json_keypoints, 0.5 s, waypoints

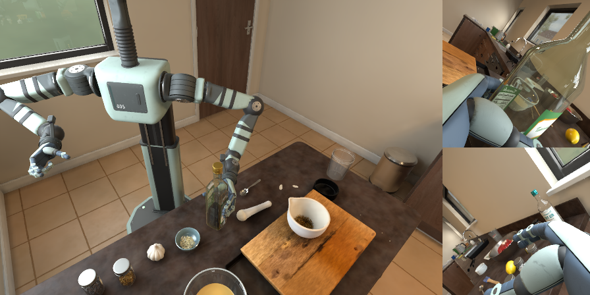R 463 -105 267, 42 91 1, 91 -42 -1, 72, tips 13 -3 105, 20 82 105, 5 82 106, -8 34 56. L 424 393 128, 77 -63 0, -63 -77 -1, 81, tips 13 11 103, 18 -89 104, 3 -90 105, -11 -90 102. Camera 953 463 794, -78 -8 -62, -13 99 3
{"right": {"points": [412.9, -214.0, 266.0, 420.8, -85.7, 267.0, 504.7, -124.0, 266.5], "thumb": [12.6, -2.9, 104.6], "index": [19.9, 81.9, 105.4], "middle": [5.3, 81.9, 105.5], "ring": [-8.5, 34.0, 55.5]}, "left": {"points": [331.6, 469.3, 128.0, 392.6, 354.4, 127.3, 456.3, 432.2, 128.5], "thumb": [12.7, 10.8, 103.1], "index": [17.7, -89.0, 104.3], "middle": [3.4, -89.5, 105.3], "ring": [-10.6, -90.1, 102.1]}}

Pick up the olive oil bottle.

{"right": {"points": [412.9, -213.8, 266.1, 421.0, -85.6, 267.0, 504.6, -123.8, 266.5], "thumb": [12.7, -3.0, 104.6], "index": [20.1, 82.0, 105.8], "middle": [5.3, 82.1, 105.5], "ring": [-8.5, 34.0, 55.6]}, "left": {"points": [331.8, 469.3, 128.0, 393.9, 355.6, 127.4, 455.5, 431.0, 128.5], "thumb": [12.7, 5.4, 105.0], "index": [17.7, -84.0, 105.3], "middle": [3.4, -84.5, 105.3], "ring": [-10.5, -84.8, 102.1]}}
